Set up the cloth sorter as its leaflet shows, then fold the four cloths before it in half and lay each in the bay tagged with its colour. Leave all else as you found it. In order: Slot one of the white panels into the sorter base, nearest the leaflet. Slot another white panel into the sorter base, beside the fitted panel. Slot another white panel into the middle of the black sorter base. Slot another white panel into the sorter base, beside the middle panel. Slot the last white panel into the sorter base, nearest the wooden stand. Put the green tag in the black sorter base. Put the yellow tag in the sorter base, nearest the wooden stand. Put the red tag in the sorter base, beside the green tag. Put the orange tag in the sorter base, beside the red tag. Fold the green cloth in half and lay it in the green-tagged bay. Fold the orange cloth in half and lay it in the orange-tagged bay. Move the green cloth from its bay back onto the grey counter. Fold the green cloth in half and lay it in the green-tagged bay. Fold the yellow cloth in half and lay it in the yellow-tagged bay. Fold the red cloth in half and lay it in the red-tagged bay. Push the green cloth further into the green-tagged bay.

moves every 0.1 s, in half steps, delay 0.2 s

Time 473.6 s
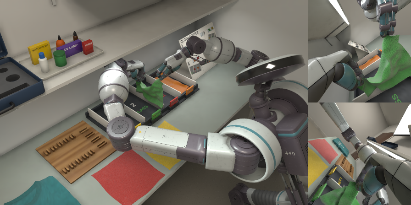C539 R518716572446584501439461431000t520545652i526558653m507559654e661719624 L485737598515596524437528428000t522449653i531434655m506439654e473712460

R554502480498496488500 L554498476e494500476
R556500480498496488500 L552500476e494498474
R554502480498496488500 L552500476
R554502480500498488500 L552500476498502498500
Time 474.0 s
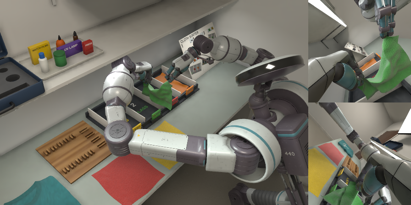C539 R529716568453588500437466430000t520545652i526558653m507559654e668716624 L497737593515596525437529428000t522449653i531434655m506439654e472712453

R554502480500498488500 L550500476
R554500482498498488500e532482496 L552500476
R554500480498496488500 L554498476
R554502480498496486500 L552498476e496486482
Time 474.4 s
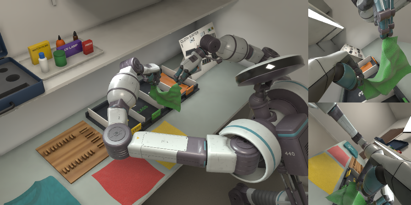C539 R542717564460592499435472429000t520545652i526558653m507559654e675714624 L508737588516596524436528428000t522449653i531434655m506439654e471711449

R554502480498498488500 L550500476498500500500
R554502482500498488500 L550500476
R554502480500496488500 L554500476
R554502480498496488500 L552500476
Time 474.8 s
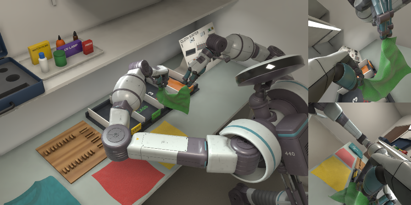C539 R554717560468595498435476428000t520545652i526558653m507559654e683712623 L519737583516596523437528428000t522449653i531434655m506439654e470709445

R554504482498498488500e534488492 L550502478498500500500
R554510486500498486500e534486492 L550506480494500502500e500482502
R552514492500498486500 L550510484492502504500e500478508
R552522498498498484500 L548516488490502506500e504476522
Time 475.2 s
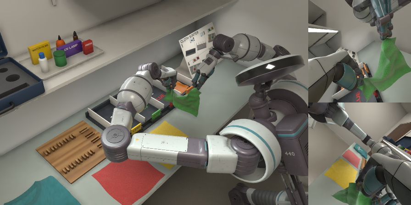C539 R566718556476597497434481427000t520545652i526558653m507559654e690710622 L530737579516596523437527428000t522449653i531434655m506439654e470708444

R550530504498498484500 L544524492488500508500
R546534508500498484500 L540524498486500510500
R542536510500498486500 L536528500484500510500
R536534510500498488500 L532526502486500510500
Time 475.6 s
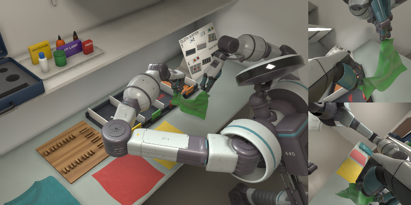C539 R577723555486599497434488426000t520545652i526558653m507559654e698709620 L540740576511598516435519426000t522449653i531434655m506438654e470703448

R530530510500500488500 L526524502488502510500
R522520506502500490500 L520518500490502508500
R514514504502500494500 L512512500494500506500
R508508502500500496500 L506504500
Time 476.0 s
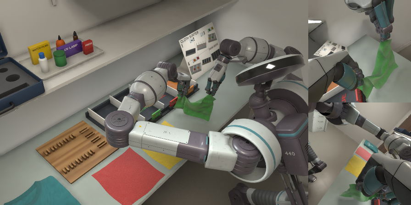C539 R586730558495600497434494425000t520545652i526558653m507559654e704710617 L547746576505600505434507425000t522449653i531434655m506438654e472699456

L502502500498500500500
R500500500 L500500500
L500500500500500500500
hold
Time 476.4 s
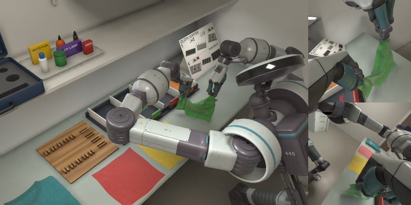C539 R588732558498600497434497425000t520545652i526558653m507559654e705710617 L548748576502600502434503425000t522449653i531434655m506438654e473698459

hold
hold
hold
hold
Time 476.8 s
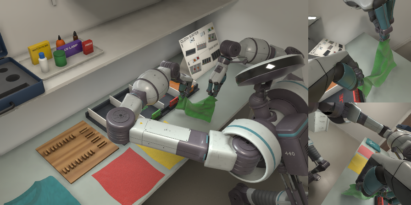C539 R588732558498600497434497425000t520545652i526558653m507559654e705710617 L548748576502600502434503425000t522449653i531434655m506438654e473698459

R496498496 L498500498
R490496490 L494498494
R484496484 L490496488e496490484
R480494478 L486494486e496490482
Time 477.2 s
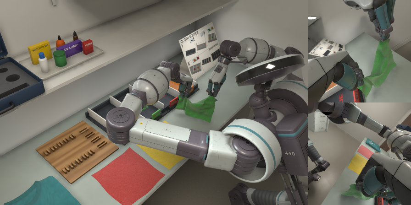C539 R587731558498600497434497425000t520545652i526558653m507559654e705710617 L548748576502600502434503425000t522449653i531434655m506438654e473698459

R476492472 L482494482
R472490468 L480494480
R468490468e452494518 L480494478
R468490468 L480492478
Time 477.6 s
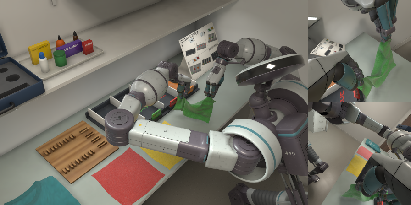C539 R583730553498600497434497425000t520545652i526558653m507559654e698710620 L545746572502600502434503425000t522449653i531434655m506438654e472697455

R470490468 L480494478
R472492470500500502500 L482494480
R480504478 L486504484
R492518490 L490514490e498502486
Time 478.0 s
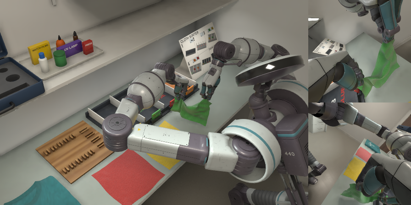C539 R577728546499600498434497425000t520545652i526558653m507559654e686709623 L541745567502600502434503425000t522449653i531434655m506438654e471698449

R506530504500500500500 L498524500e500502498
R518534516 L506526506
R522536520 L510528510
R520534522 L510526512
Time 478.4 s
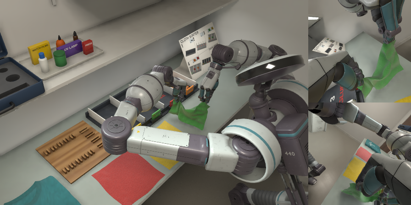C539 R576732544498600498434497425000t520545652i526558653m507559654e683710623 L540748566502600502434503425000t522449653i531434655m506438654e470699446

R520534520502500500500 L510524512
R522534520502500498500 L510522510
R522532522 L512516510
R522532522 L512514510
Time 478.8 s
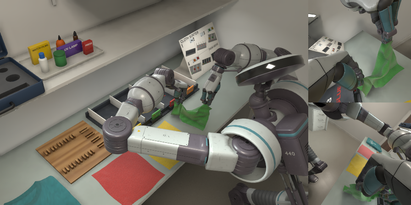C539 R580740549498600498434498425000t520545652i526558653m507559654e692713621 L542754568502600502434503425000t522449653i531434655m506438654e470701449

R522532522 L512512512
R522532522 L510514512
R520532524 L512514512
R520534524502500498500 L512514512
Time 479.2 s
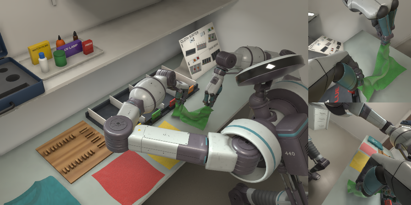C539 R585747554499600498434498425000t520545652i526558653m507559654e701715618 L544757571502600502434503425000t522449653i531434655m506438654e471703452

R522534522 L514514512e504498516
R522532522 L514514512
R522532522 L512512512
R522532524 L512512514
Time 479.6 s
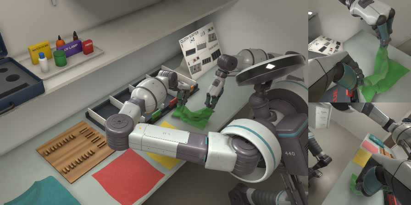C539 R589754559500600499434499425000t520545652i526558653m507559654e709715615 L547760573502600502434503425000t522449653i531434655m506438654e472704455

R522532524 L514512514
R520532524 L514512514
R522532522 L512512514
R522530522502500500500 L514510514
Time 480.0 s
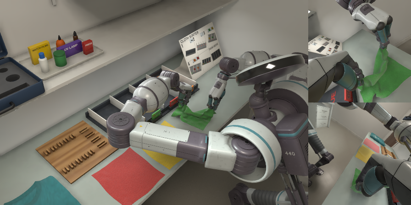C539 R593761564500600499434499425000t520545652i526558653m507559654e717715611 L549763576502600502434503425000t522449653i531434655m506438654e473705459

R524530524 L518510514
R526528526 L518510516
R528524528 L520510522e508498526
R528522528 L526510524
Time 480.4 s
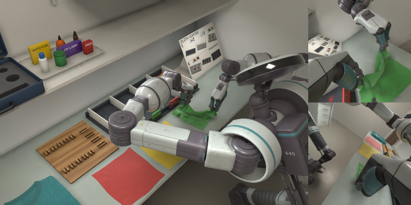C539 R598767569499600500434499425000t520545652i526558653m507559654e723713608 L553765579502600502434503425000t522449653i531434655m506438654e474706463

R528520528500500498500 L528508526
R528518528 L528506526
R526516526 L522504522
R522514522 L520504518
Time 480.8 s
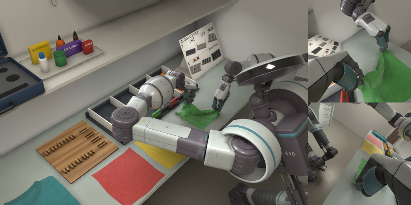C539 R604772575500600500434500425000t520545652i526558653m507559654e729711604 L558767585502600502434503425000t522449653i531434655m506438654e476707470

R516510516 L514504514
R510506512 L512502510
R506504506 L506502506
hold
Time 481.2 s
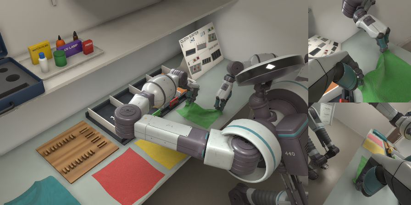C539 R608774579500600500434500425000t520545652i526558653m507559654e733709601 L561768589502600502434503425000t522449653i531434655m506438654e478707476

hold
hold
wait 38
Rt504522492i502486494m500494496
Rt503511496i503496498m499504499
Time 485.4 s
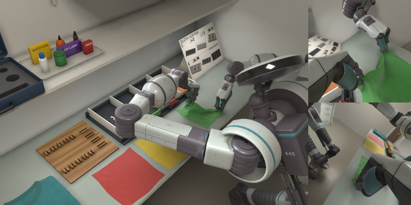C539 R608775580500600500434500425000t520545652i526558653m507559654e734709601 L562768589502600502434503425000t522449653i531434655m506438654e479708477

Rt501492500i501518502m499519501
Rt500479502i500530502m500525502
Rt500478503i500528502m500527502
Rt500486501i500515500m500516500
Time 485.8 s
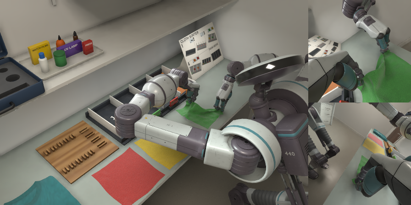C539 R609775580500600500434500425002t521544651i530564655m506570654e734709601 L562768589502600502434503425000t522449653i531434655m506438654e479708477

Ri499509499
Ri499505499
hold
Rt500499500
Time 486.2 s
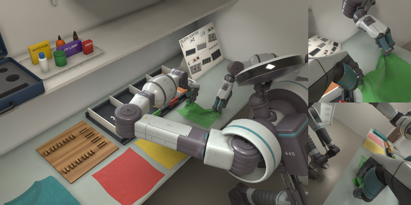C539 R609775580500600500434500425043t521526653i530588655m506590654e734709601 L562768589502600502434503425000t522449653i531434655m506438654e479708477

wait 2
R500498500
R500494500
R500490502
R500484502
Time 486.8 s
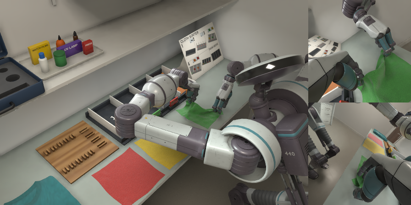C539 R609775580500600500434500425045t521525653i530591655m506591654e734709601 L562768589502600502434503425000t522449653i531434655m506438654e479708477

R502478502
R502472502498500502500
R502470500
R496472496
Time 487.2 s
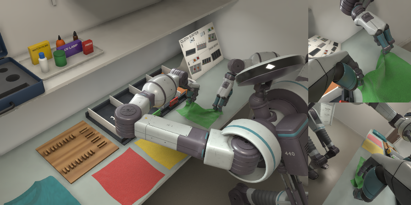C539 R609771580500600500434500425045t521525653i530591655m506591654e734708601 L562768589502600502434503425000t522449653i531434655m506438654e479708477

R488476490
R482484484
R478492480
R476496478
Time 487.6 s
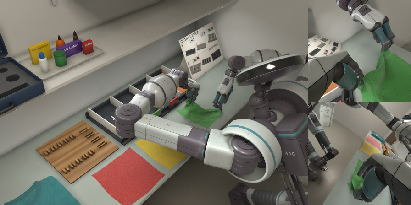C539 R607765579499600499434499425045t521525653i530591655m506591654e734707601 L562768589502600502434503425000t522449653i531434655m506438654e479708477

R476498478e476506518
R478500478 Le500492500
R476500478500500502500
R480502480
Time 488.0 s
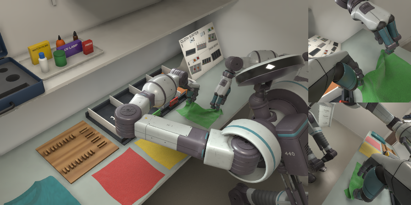C539 R603764574500600499434499425045t521525653i530591655m506591654e730710604 L562768589502600502434503425000t522449653i531434655m506438654e479708477

R484502484
R488500488
R490500492
hold
